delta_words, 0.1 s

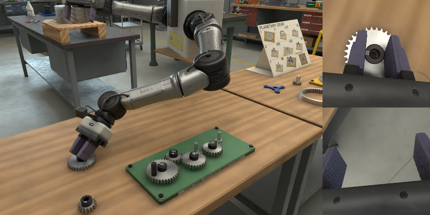R -351 138 1195, -13 89 -44, -99 -10 9, 94. L -243 456 650, -51 61 -61, -76 0 64, 27. Base. Camera 493, 0 43 90, 100 1 0

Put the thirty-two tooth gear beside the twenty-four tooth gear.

R right 0 L up 7 close 13 B500500500
